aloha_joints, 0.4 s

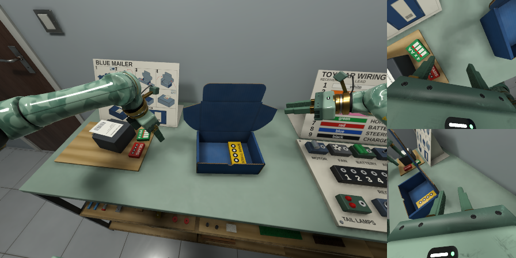R joints 73 51 -57 66 145 -74 -47, 645 -283 990, 36 79 -49, 91 -42 -1, 31. L joints 85 51 -77 111 106 -98 51, 509 209 929, 20 -14 -97, -61 -79 -1, 77. Torso joints 282. Base. Head 8 46. Camera 169 11 1319, 69 10 -72, 14 -99 0
[1.483, 0.897, -1.345, 1.942, 1.850, -1.709, 0.890, 0.70, 1.282, 0.890, -0.989, 1.153, 2.535, -1.297, -0.813, 0.28, 0.282, 0.000, 0.000, 0.000, 0.143, 0.798]

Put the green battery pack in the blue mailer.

[1.437, 0.951, -1.265, 1.739, 1.966, -1.715, 0.324, 0.70, 1.282, 0.890, -0.989, 1.153, 2.534, -1.297, -0.813, 0.28, 0.282, 0.000, 0.000, 0.000, 0.142, 0.798]
